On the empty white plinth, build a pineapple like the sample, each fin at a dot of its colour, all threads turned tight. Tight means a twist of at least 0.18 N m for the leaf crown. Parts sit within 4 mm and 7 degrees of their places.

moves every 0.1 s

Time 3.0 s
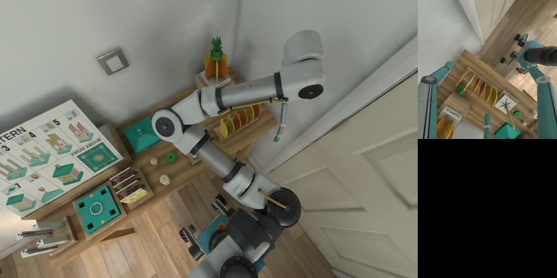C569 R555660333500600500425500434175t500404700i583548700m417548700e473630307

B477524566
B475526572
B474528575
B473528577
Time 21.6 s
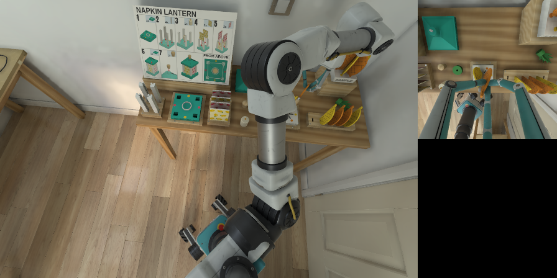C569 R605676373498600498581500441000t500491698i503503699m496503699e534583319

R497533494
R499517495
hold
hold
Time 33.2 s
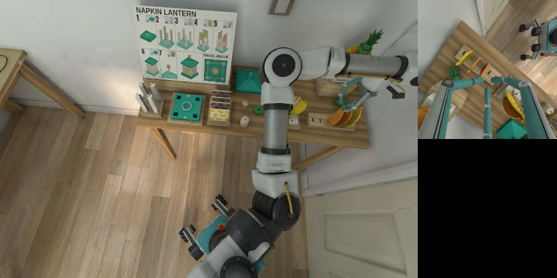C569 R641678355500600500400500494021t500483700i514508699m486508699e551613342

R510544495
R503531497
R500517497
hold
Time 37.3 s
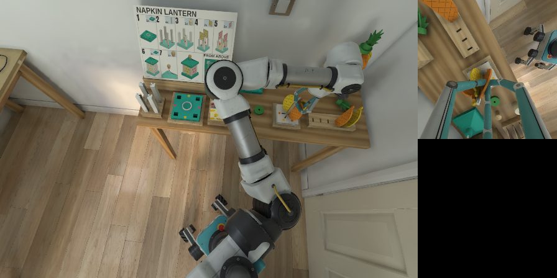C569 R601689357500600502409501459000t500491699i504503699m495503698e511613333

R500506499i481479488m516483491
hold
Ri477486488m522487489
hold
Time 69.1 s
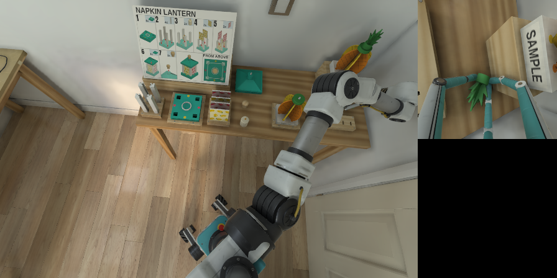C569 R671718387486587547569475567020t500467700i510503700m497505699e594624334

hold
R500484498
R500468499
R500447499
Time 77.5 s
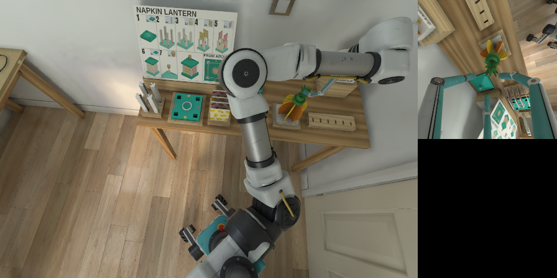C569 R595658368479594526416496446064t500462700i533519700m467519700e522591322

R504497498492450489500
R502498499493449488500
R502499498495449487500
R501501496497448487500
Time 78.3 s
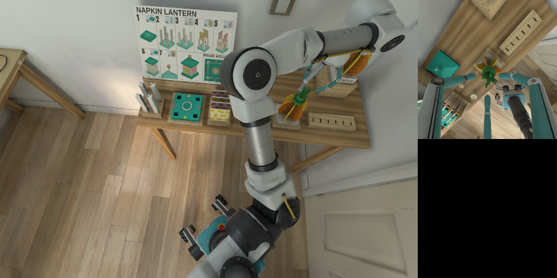C569 R598662365497600499516500401064t500462700i533519700m467519700e521586317

R501528497
R501517498
hold
R500501498
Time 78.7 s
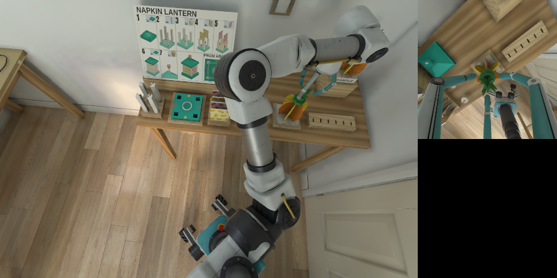C569 R599669365500600500528500404064t500462700i533519700m467519700e519587317

R500499498500500500500
hold
R500502499t500506500i495498500m505497500
R500509498
R499516498t500506500i495498500
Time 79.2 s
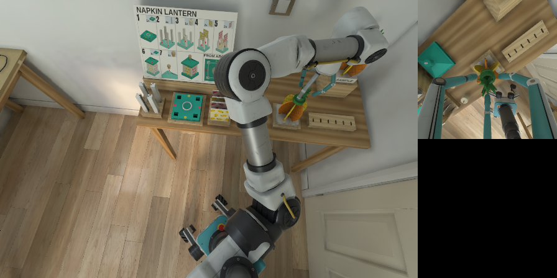C569 R599670365500600500528500404058t500465700i531518700m469518700e519587318

R499520498t500504500i496497500m504498500
R500518498t500506498i493496498m507496498
R500511498t500502500i498499500m502499500
hold
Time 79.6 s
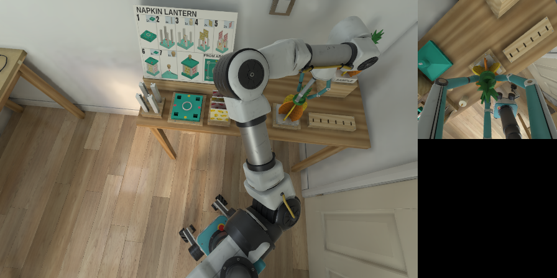C569 R599676365500600500528500404042t500472699i524514699m476514699e519589319

Rt500498501i502501501m498501501
hold
hold
R500499499500501500500t500507500i496497500m505497500
R500499499500503500500t500512500i491494500m510494500
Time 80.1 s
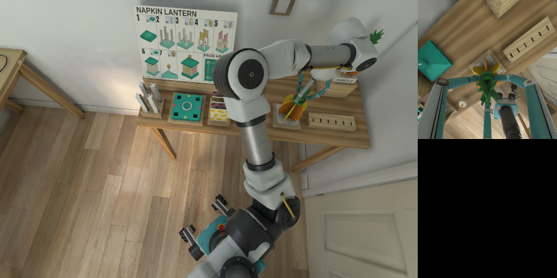C569 R598677365500600500527500404040t500474700i524514700m477513700e519589319

R500499498500504500500t500513500i489494500m511494500
R500498498500508500500t500506500i495498500m505497500
R500498498500526500500t500503499m502499499
R500499498500547500500t500509496i491495496m509494496
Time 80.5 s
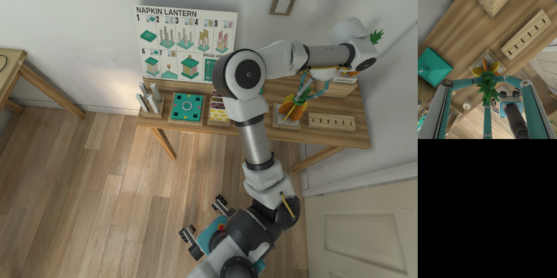C569 R598677365500600500510500401028t500481700i519510700m483511700e518591320

R500499498500563500500t500514495i482490493m517489493
R500499498500570500500t500512496i483492494m515489494
R500498498500573500500
R500498499500574500500i483494495
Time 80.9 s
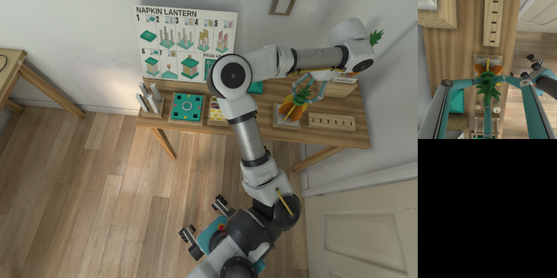C569 R599677365500600500446500416025t500483699i518509699m484510699e514602327

R500498499500574500500e496536520
R500498499499574500500
R500498498499574500500
R499498498499574500500
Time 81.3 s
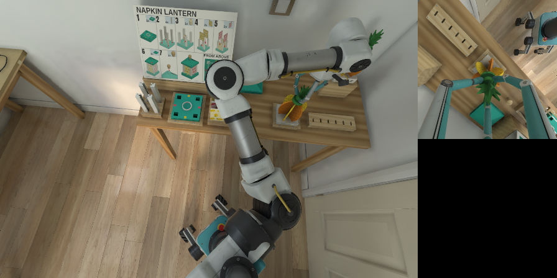C569 R599677365500600500400500494025t500483699i518509699m484510699e512613333

R499498499500574499500e501528513
R500498499500574500500i483495495e503515508
R500499499500573500500e504508505
R500499498500574500500e504501502
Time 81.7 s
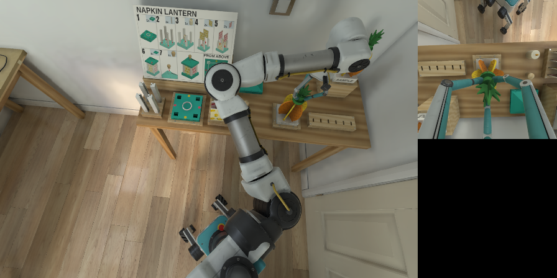C569 R599677365500600500421500561025t500483699i517509699m483510699e512619335

R500499498500574500500e502505503
R499499498500574500500e502500501
R499499499500574500500e503499501
R500498499500574500500i482494494m516489494e503499501
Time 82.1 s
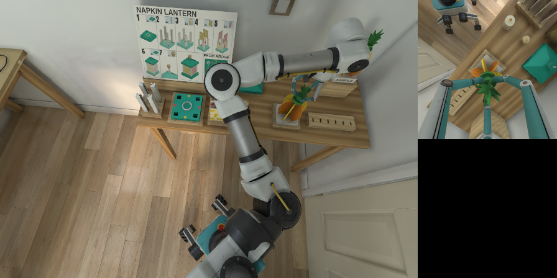C569 R598677365500600500503500600025t500483699i517509699m483510699e512619335

R500499499500574500500i483495495e503499501
R500499499500574500500i483495494m515490494e503504503
R500499498500574500500
R501499498500570500500e504522510
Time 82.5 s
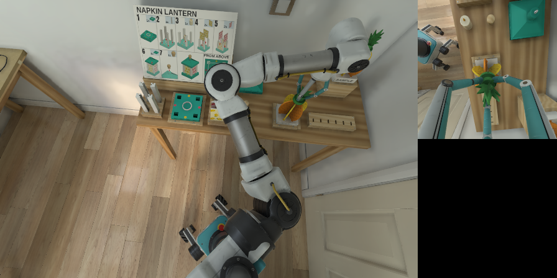C569 R598677365500600500575500566025t500482699i517510699m483510699e512620336

R501499499500551500500
R501498499500529500500t500513496i482494494m519489493
Rt500511497i484495495m517491494
hold
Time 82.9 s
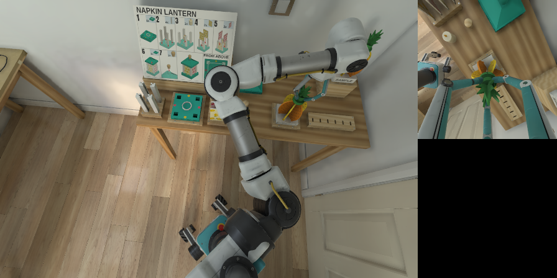C569 R598677365500600500593500536025t500483699i516510699m483510699e512625338

hold
hold
R500499498500498500500t500505499i492497498m509495498
R500499498500497500500t500499500i499500500m500500501
R500499499500496500500i501501500m499501500
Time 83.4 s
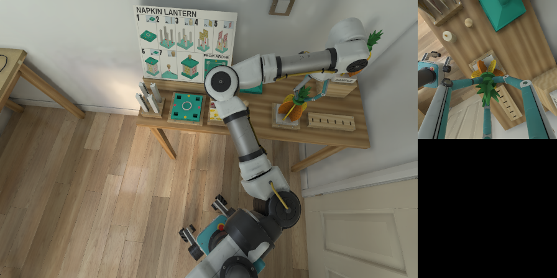C569 R598677365500600500593501538027t500481700i517510699m481510700e512625338

R500499499500492500500t500499500i501501500m499501500
R500499499500473500500t500499500i502501500m499501499
R500498498501451500500t500498500i503502500m498502500e501480493
R500498498501435500500t500491500i508504500m493504500
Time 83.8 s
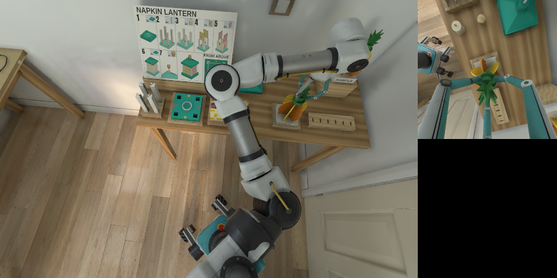C569 R599677365500600500575501567033t500478700i520512699m479512700e512622336

R500498498501427500500t500490500i506503500m494504500e502469488
R499498499500424500500t500493500m496502500
R499498499500423500500t500499500e505466485
R500498498500423500500i501500500
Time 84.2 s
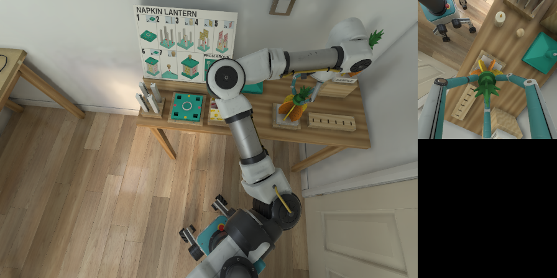C569 R599677365500600499500501600046t500470700i525514699m474515700e513611332

R500498498501423500500
R500499499501423500500e511466483
R499499499501423500500
R500498499500423500500
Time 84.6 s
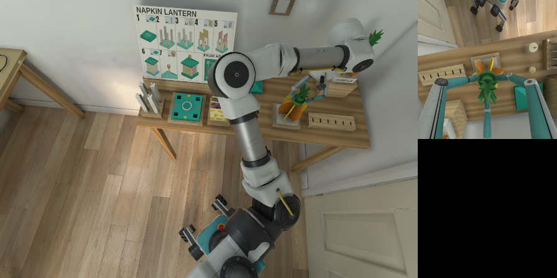C569 R598677365499600500424500564046t500471700i526514699m474515700e515599325

R500498498500423500500e518466480
R499498498500423500500
R499498498501424500500e525464477
R499498498501424500500
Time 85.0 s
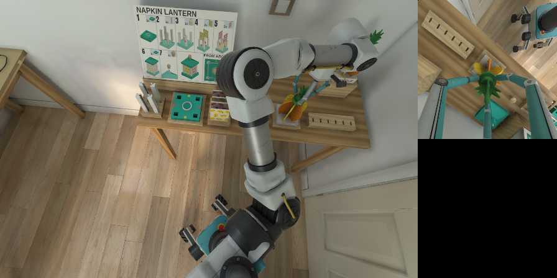C569 R598677365500600499401499484046t500471700i526514699m474515700e521587318

R500498499501423500500
R500498499501423500500e522480485
R500498499501423500500e515490493
R500499499501423500500e508498500
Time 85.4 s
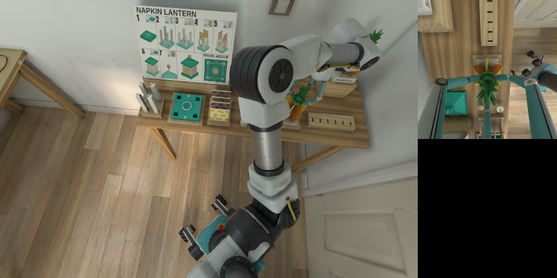C569 R598677365500600500448500414046t500471700i526514699m474515700e527578311

R499499499500423500500e505501503
R500499499500423500500e503503505
R500499498500423500500e502503505
R500499498500423501500e503503505
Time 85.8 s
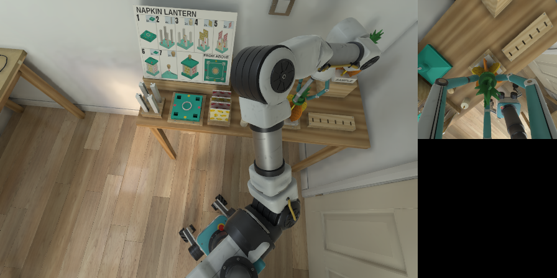C569 R598677365500600499532499405046t500471700i526514699m474515700e528578311

R500498498501423501500e504502504
R500498498501424501500e502503505
R500498498501424500500e509497499
R499499498500423500500
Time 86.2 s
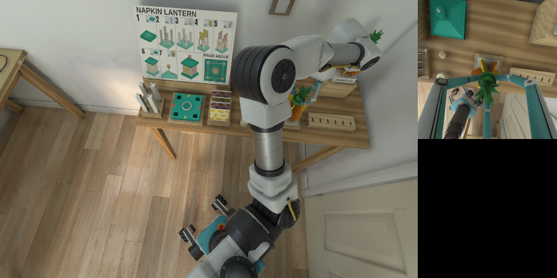C569 R598677365500600500593500462046t500471700i526514699m474515700e528578310

R499499499500427500500
R500498499500447500500
R500498499501470500500
hold
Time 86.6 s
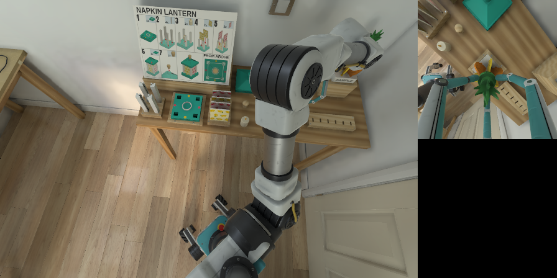C569 R598677365500600500599500516046t500471700i526514699m474515700e535572305

hold
hold
hold
R500498497500502500500t500506500i495497500m506497500
R501498497500503500500t500512500i490495500m510494500
